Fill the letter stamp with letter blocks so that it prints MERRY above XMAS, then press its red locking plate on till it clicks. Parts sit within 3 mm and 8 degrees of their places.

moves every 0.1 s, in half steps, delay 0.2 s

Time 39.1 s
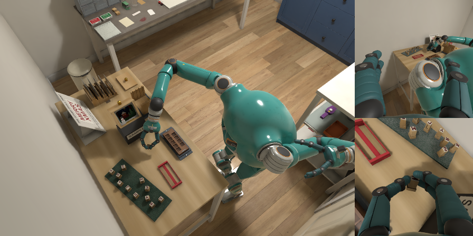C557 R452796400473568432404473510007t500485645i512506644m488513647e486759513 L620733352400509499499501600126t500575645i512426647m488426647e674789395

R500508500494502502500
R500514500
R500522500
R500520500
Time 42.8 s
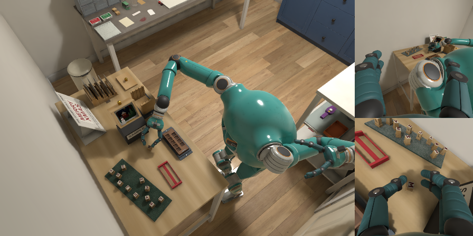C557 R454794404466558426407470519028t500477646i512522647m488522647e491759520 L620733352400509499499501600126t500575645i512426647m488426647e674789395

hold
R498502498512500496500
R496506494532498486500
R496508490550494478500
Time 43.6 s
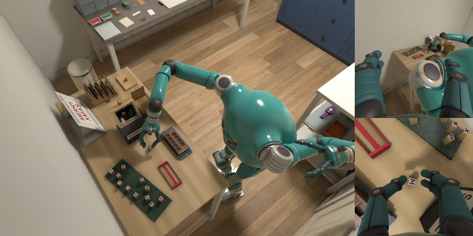C557 R453796402481586453402480505028t500477646i512522647m488522647e483754505 L620733352400509499499501600126t500575645i512426647m488426647e673789395

hold
hold
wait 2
R500508500
R498516500502498500500
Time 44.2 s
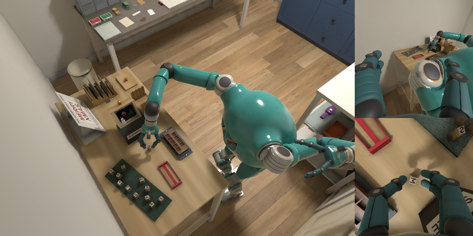C557 R453797402484591462401484502028t500477646i512522647m488522647e480752497 L620733352400509499499501600126t500575645i512426647m488426647e674789395

R498520498
R500520498500500500500
R500516500
R500508502
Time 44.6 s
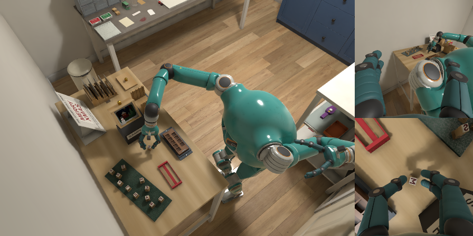C557 R453800402484591463401484501028t500477646i512522647m488522647e480753496 L620733352400509499499501600126t500575645i512426647m488426647e673789395

hold
hold
R500504500t500505500i500495500m500496500
R500506500t500506500i500494500m500489500
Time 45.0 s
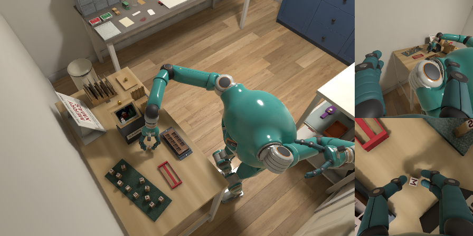C557 R453802402484591462401484501028t500477646i512522647m488522647e480754497 L620733352400509499499501600126t500575645i512426647m488426647e674789395

Rt500506500m500490500
Rt500506500i500494500m500495500
Rt500503500i500497500
R500498500t500504499i500497499m500497499
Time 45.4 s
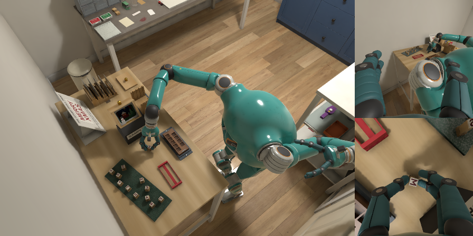C557 R453803402484591462401484501016t500482646i512517647m488514647e480755497 L620733352400509499499501600126t500575645i512426647m488426647e674789395

R500488500t500506497i500496498m500493497
R500476500t500508496i500495497m500491496
R500460500m500492497
R502452500500498500500t500507497i500496499m500491497
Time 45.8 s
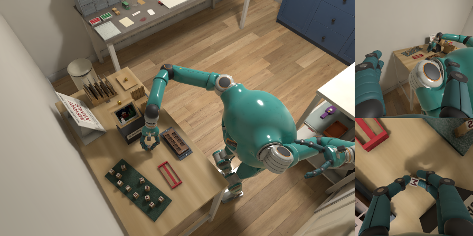C557 R453801402484591462401484501011t500485645i512513646m488514647e480754497 L620733352400509499499501600126t500575645i512426647m488426647e674789395

R506462504502492500500m500490497
R514480510506486502500t500506498
R528482518508472506500
R540478524512458510500e508480518
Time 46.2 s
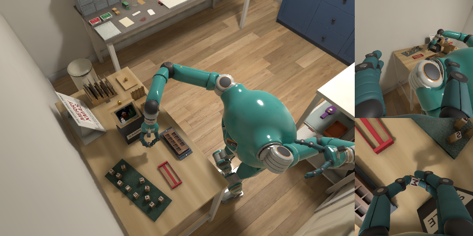C557 R454793403486592463401483497008t500486645i512509644m488515647e480750496 L620733352400509499499501600126t500575645i512426647m488426647e674789395

R552478530514446512500e510478520
R558482536514440514500e512482524
R560488538512438518500e516484534
R560496538510438520500
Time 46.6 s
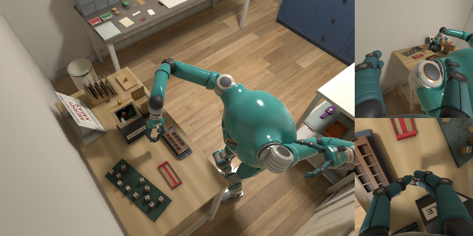C557 R464788409490594467410477462008t500486645i512508644m488514647e481747500 L620733352400509499499501600126t500575645i512426647m488426647e674789395

R554500534508444518500
R546508528506454514500
R534508520502466510500
R522508514502476506500
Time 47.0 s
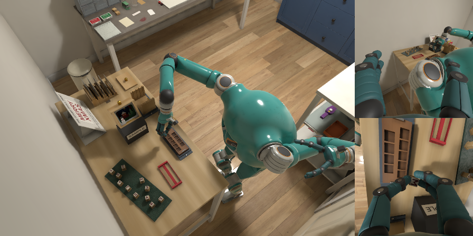C557 R476787417490595469440469426008t500486645i512508644m488514647e485744507 L620733352400509499499501600126t500575645i512426647m488426647e674789395

R512510508502486504500
R506514502
R502518500
R500520500
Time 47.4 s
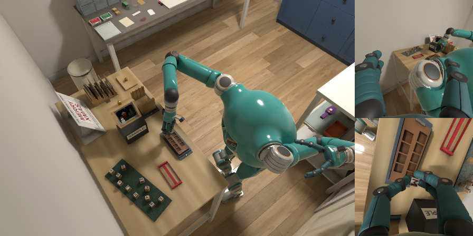C557 R481790419490594469454468417008t500486645i512508644m488514647e487745511 L620733352400509499499501600126t500575645i512426647m488426647e673789395

R498514500
R500506500
R500502500
hold
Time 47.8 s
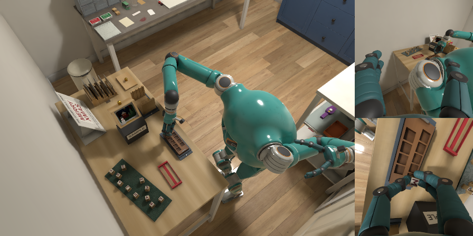C557 R481793419490594469453468418008t500486645i512508644m488514647e487746512 L620733352400509499499501600126t500575645i512426647m488426647e673789395

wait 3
R500506500498496502500
R498512500496492504500
R498514502
R500510502t500506498m500489496
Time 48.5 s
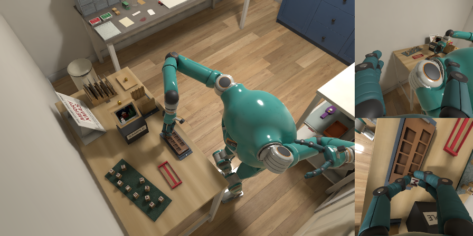C557 R481794419490594468455467417008t500486645i512508644m488514647e487747512 L620733352400509499499501600126t500575645i512426647m488426647e673789395

R506506498
R508502498498500498500
R502504500496500486500
R494506502494500474500
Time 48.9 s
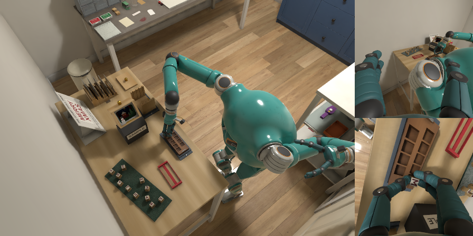C557 R481796419490594467457466417008t500486645i512508644m488514647e488748513 L620733352400509499499501600126t500575645i512426647m488426647e673789395

R488506502494500470500
R488504502494498472500
R492502500496498482500
hold
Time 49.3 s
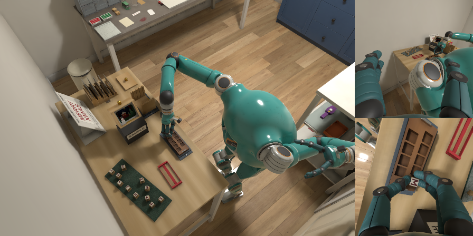C557 R481797419504593463452470418008t500486645i512508644m488514647e488750515 L620733352400509499499501600126t500575645i512426647m488426647e673789395

R500500500
hold
hold
R500502500t500503499m500495498
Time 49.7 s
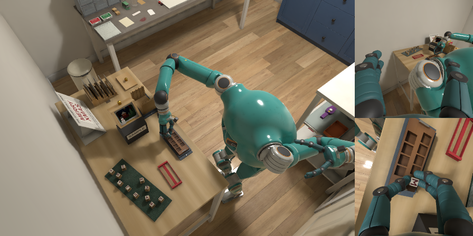C557 R480797419512592462450472418008t500486645i512508644m488514647e488752515 L620733352400509499499501600126t500575645i512426647m488426647e673789395

Rt500501500m500499500
R500502500t500498500i500502500m500502500
R500500500t500497500i500503500m500503500
R500490500t500496499i500505500m500504499
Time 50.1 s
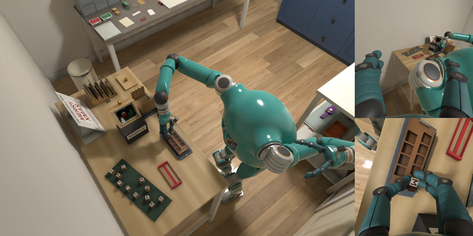C557 R480797419512592462450472418009t500485645i512508644m488514647e488752515 L620733352400509499499501600126t500575645i512426647m488426647e673789395

R500478500t500493500i500509501m500507500
R500466500t500495500i500509502m500505500e502480500
R500460498500502500500i500508502
R496472490500510500500i500506501
